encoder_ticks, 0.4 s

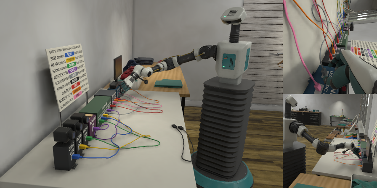R joints 1 68 90 58 -32 -44, 510 -624 867, 38 -56 -74, 82 57 0, 18, tips 16 24 124, 15 70 125, 7 44 68, -10 41 60, -22 39 55. Torso joints 283. Base. Camera 1701 404 1325, -78 -56 -28, -59 81 2
2055,2827,3068,2704,1680,1549,18,16,24,124,15,70,125,7,44,68,-10,41,60,-22,39,55,283,0,0,2048

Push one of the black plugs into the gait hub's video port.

2167,2712,3173,2431,1365,1784,16,15,25,124,15,69,126,6,43,73,-10,40,66,-21,39,60,283,0,0,2048
